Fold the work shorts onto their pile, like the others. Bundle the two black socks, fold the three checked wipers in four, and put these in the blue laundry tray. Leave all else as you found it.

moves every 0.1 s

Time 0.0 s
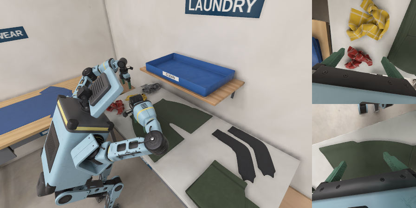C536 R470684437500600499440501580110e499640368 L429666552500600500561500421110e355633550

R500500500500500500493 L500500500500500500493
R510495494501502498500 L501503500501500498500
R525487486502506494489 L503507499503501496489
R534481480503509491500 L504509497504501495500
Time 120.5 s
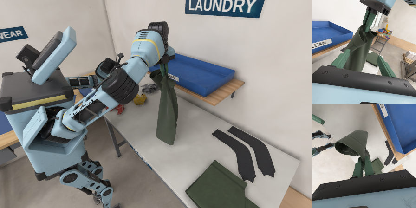C536 R514587431511599508593487533007e473561363 L481593443591521464463500407081e389628507

hold
hold
hold
hold
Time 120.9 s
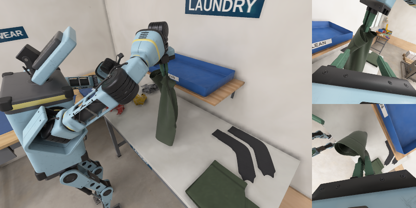C536 R514587431511599508593487533007e473561363 L481593443591521464463500407081e389628507

hold
hold
hold
hold
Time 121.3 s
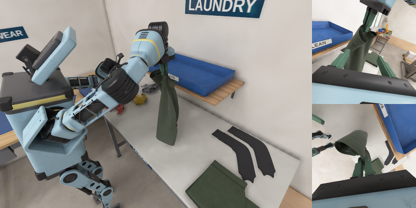C536 R514587431511599508593487533007e473561363 L481593443591521464463500407081e389628507

hold
hold
hold
hold
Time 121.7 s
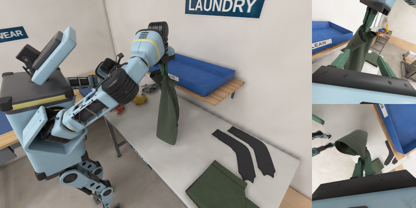C536 R514587431511599508593487533007e473561363 L481593443591521464463500407081e389628507

L501499500507499499496
L503497501514497498494
L505496500516496498500
R500499500 L508498499515496498500
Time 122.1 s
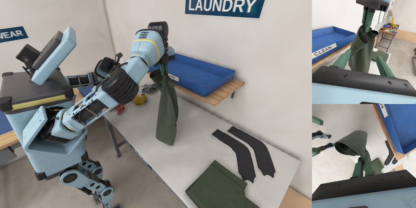C536 R514587431511599508593487533007e473561363 L482592443593525472467518407075e390623507

L510499498515496498500
L511500498516496498496
L513499498516497498500
L514500497515497498497
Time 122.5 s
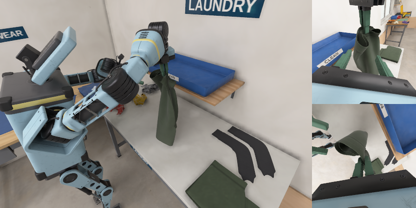C536 R514587431511599508593487533007e473561363 L488592442595527483473541413068e394616505

L516501497513497498500
L519502497510498498497
L526505498505498499500
L529507498
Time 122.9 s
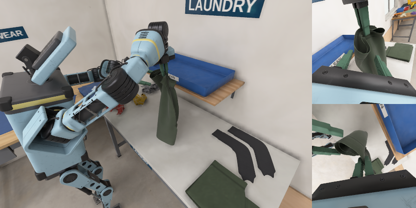C536 R514587431511599508593487533007e473561363 L498593441596527489477552418065e398612499

L519505498500500500500
hold
hold
hold
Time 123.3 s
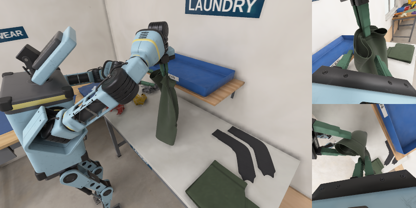C536 R514587431511599508593487533007e473561363 L501594440596526489476552418065e399611496

hold
hold
L500500500500500500460
L500500500500500500460
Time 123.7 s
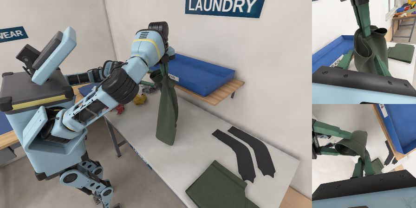C536 R514587431511599508593487533007e473561363 L501594440596527489476552418055e399612496

L500500500500500500460
L500500500500500500460
L500500500500500500490
L500500500500500500490
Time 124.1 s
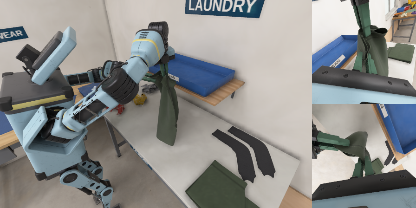C536 R514587431511599508593487533007e473561363 L501594440596527489476552418018e399612496

L499500500500500500494
L499500500500500500491
L500500500500500500495
L500500500500500500494
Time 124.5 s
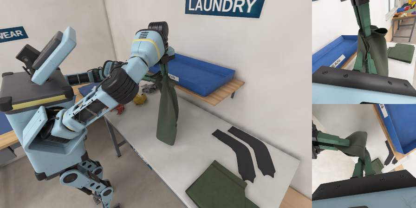C536 R514587431511599508593487533007e473561363 L501594440596526489476552418010e399612496

L500500499500500500495
L500500500500500500495
L499500500500500500495
hold
hold
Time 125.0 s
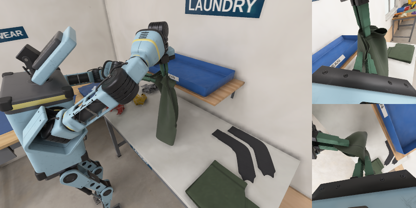C536 R514587431511599508593487533007e473561363 L501594440596526489477552418010e399612496

hold
hold
R500499500500498500500 L500499502497505504500
R499500500499496501500 L499497504494509507500
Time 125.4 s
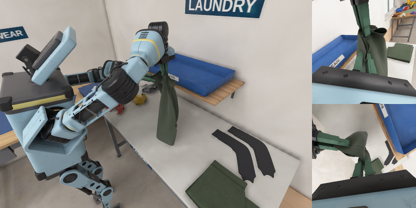C536 R514587431511599508593487534007e473561363 L501594440595529486473550418010e399611497

R499500501498495501500 L498495505493511508500
R499500501498494501500 L498495504493511508500
R500500500499494501500 L499494504493511508500
R499500500499494501500 L499494503493511508500
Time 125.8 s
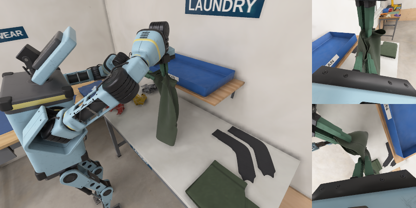C536 R513588431509599507590489543007e473561365 L500592443587538468454537419010e397608500

R499500500498494501500 L499494503493510508500
R499499500498494501500 L499494504493510508500
R499499500498494502500 L500494504494511508500
R499499499498494502500 L501494504494511508500
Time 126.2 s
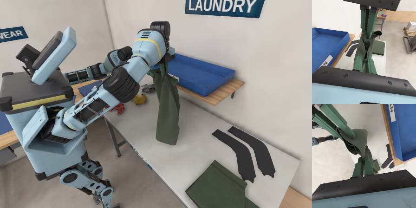C536 R513588431507600505586492550007e473561367 L500590444577543453440524424010e398605498

R500499499498494501500 L501494503493510508500
R500498500499494501500 L501493503493510508500
R499498500499494501500 L502492504494510508500
R499499499498495501500 L502493504494510508500
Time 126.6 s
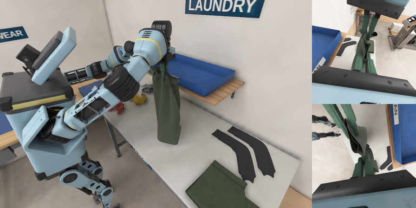C536 R513587431504600503581495559007e473561369 L501587446560547435424506435009e401599492

R500500499499497501500 L501496502496506505500
R500500500
hold
hold
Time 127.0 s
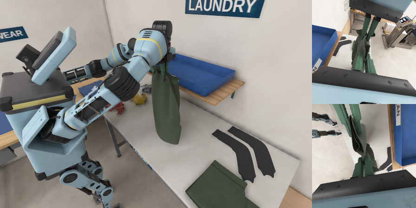C536 R513587431502600503579496561007e473562369 L501586446554547430421500439008e403595488

hold
R500499500 L500500500
hold
hold
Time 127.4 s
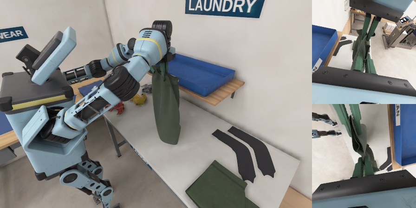C536 R513587431502600503580496561007e473562369 L501586446554547430421500439008e403595488

hold
hold
hold
hold
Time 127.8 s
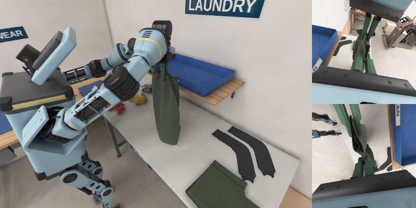C536 R513587431502600503580496561007e473562369 L501586446554547430421500439008e403595488

hold
hold
hold
hold
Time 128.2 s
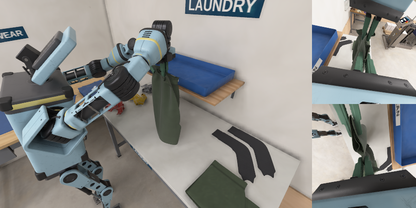C536 R513587431502600503580496561007e473562369 L501586446554547430421500439008e403595488

hold
hold
hold
hold
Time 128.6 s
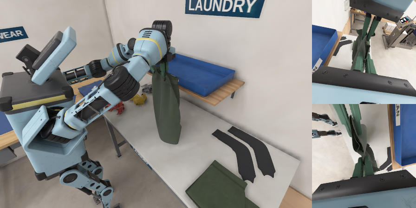C536 R513587431502600503580496561007e473562369 L501586446554547430421500439008e403595488

hold
hold
hold
hold
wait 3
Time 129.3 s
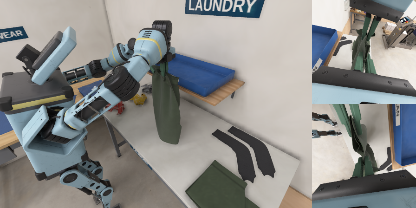C536 R513587431502600503580496561007e473562369 L501586446554547430421500439008e403595488

hold
hold
hold
hold
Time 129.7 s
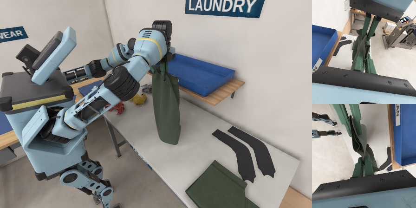C536 R513587431502600503580496561007e473562369 L501586446554547430421500439008e403595488

hold
hold
hold
R488495505 L487495506
R477491510499499499500 L474491512
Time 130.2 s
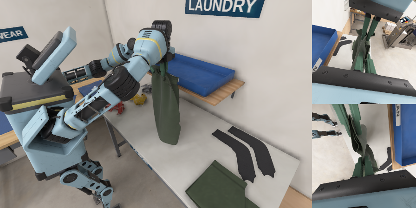C536 R513587431502600503580496560007e473561369 L500586446554547430421500439008e402597491

R471488513e491487503 L468489516
R471488513e487483501 L469489516499501500500
R472489511e489485503 L470489515e484505526
R475491510e492491504 L473492513
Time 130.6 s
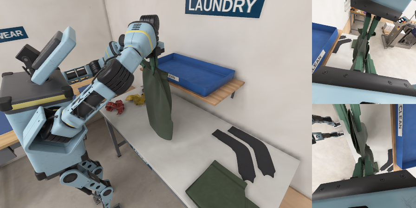C536 R499582437504600502579496561007e468555371 L486580454555547430421500438008e395601503

R485493506 L483494508
R495498502
hold
hold
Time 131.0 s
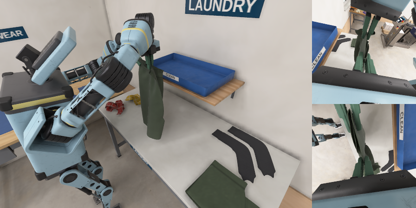C536 R495580439504600502579496561007e467554371 L481579457554547430421500439008e393602507

hold
hold
L499499501
R500500501
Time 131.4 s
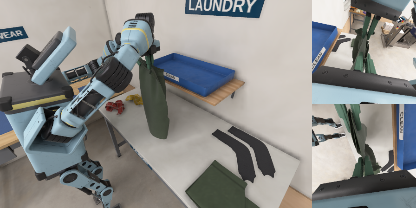C536 R495580439503600502579496561007e467554371 L481579456554547430421500439008e393602507

hold
hold
hold
hold
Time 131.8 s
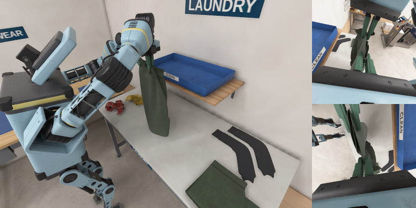C536 R495580439503600502579496561007e467554372 L481579456554547430421500439008e393602507

B500499500
B501497500
B502494500
B502491500
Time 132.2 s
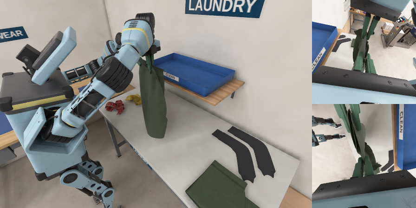C536 R496580439503600502579496561007e468554371 L482579456554547430421500439008e394602506

B502488500
B503485500
B504483500
B505481500
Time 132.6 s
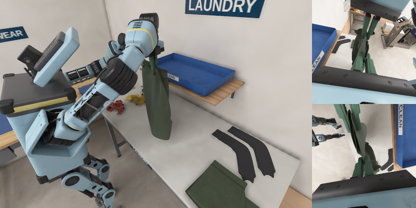C536 R501580434503600502579496561007e473554367 L487579452554547430421500439008e399602502

B505479500
B505476500
B506474501
R500499498 B506472501
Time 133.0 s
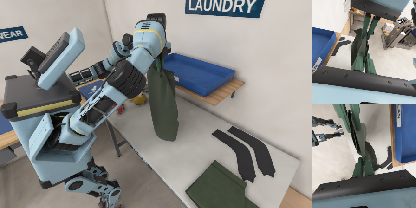C536 R509580428503600502579496561007e481554360 L495579445554547430421500439008e407602495

B506470500
B507469500
B508467500
B508466500
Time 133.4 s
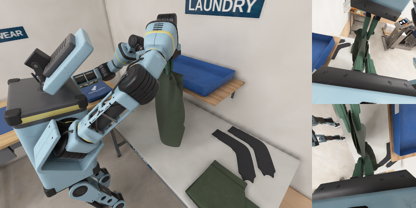C536 R520580419503600502579496561007e492554351 L506579436554547430421500439008e418602486

B508464500
B508463500
B508462501
B509462501
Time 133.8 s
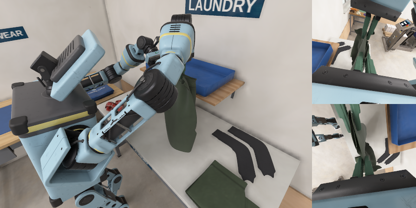C536 R531580410503600502579496561007e505554341 L517579427554547430421500439008e430602476

B509462500
B509461500
B509460500
B509460500
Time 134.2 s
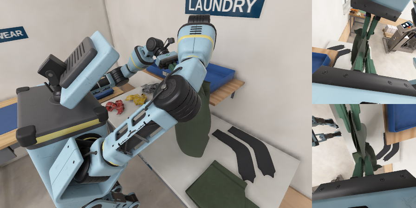C536 R547580398503600502579496561007e519554330 L533579415554547430421500439008e444602465

B509461500
B509462501
B508462501
B508462500
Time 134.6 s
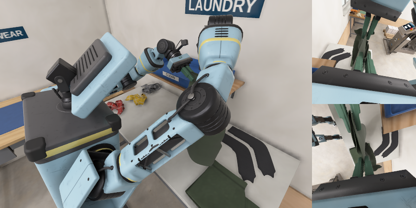C536 R560580387503600502579496562007e532554319 L546579404554547430421500438008e457602454

B508463500
B508465500
B508466500
B508467500
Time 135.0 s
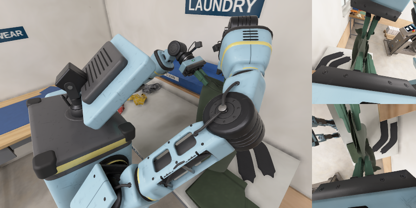C536 R573580376503600502579496562007e545554308 L559579393554547430421500439008e470602443

B507469500
B507471500
B506472501
B506474501
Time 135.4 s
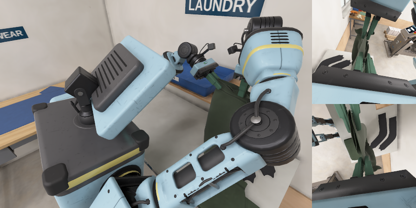C536 R583580368503600502579496562007e555554300 L569579385554547430421500438008e480602435

B505477500
B505479500
B504481500
B504484500
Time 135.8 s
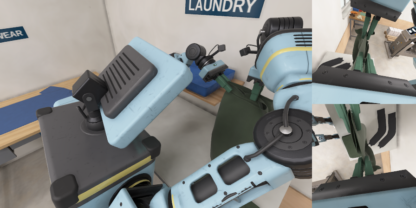C536 R590580362503600502579496562007e563554294 L576579379555547430421500438008e488602429

B503486500
B502489500
B502491500
B502494500
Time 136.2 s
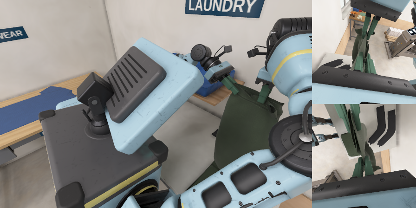C536 R595580359503600502579496562007e567554290 L581579376554547430421500438008e492602425

hold
hold
hold
hold
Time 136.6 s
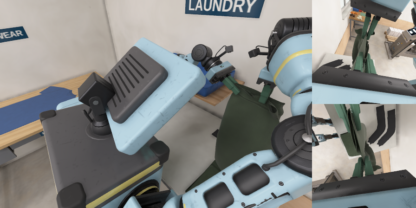C536 R595580358503600502579496562007e568554290 L581579375555547430421500438008e493602425

hold
hold
hold
hold
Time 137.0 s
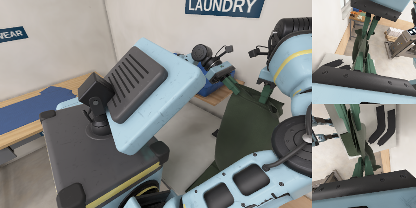C536 R595580358503600502579496562007e568554290 L581579375554547430421500438008e493602425

hold
hold
hold
L500500500
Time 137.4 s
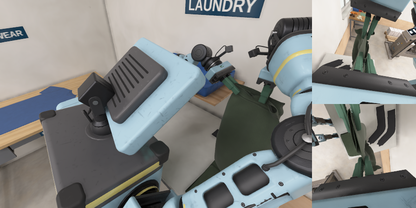C536 R595580358503600502579496562007e568554290 L581579375555547430421500438008e493602425

hold
hold
hold
hold
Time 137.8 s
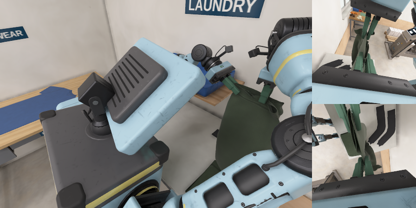C536 R595580358503600502579496562007e568554290 L581579375555547430421500438008e493602425

hold
hold
hold
hold
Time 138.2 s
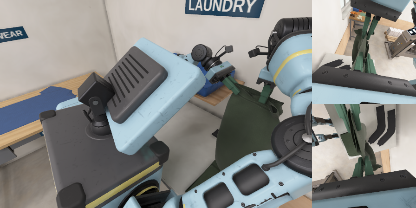C536 R595580358503600502579496562007e568554290 L581579375555547430421500438008e493602425

hold
hold
hold
hold
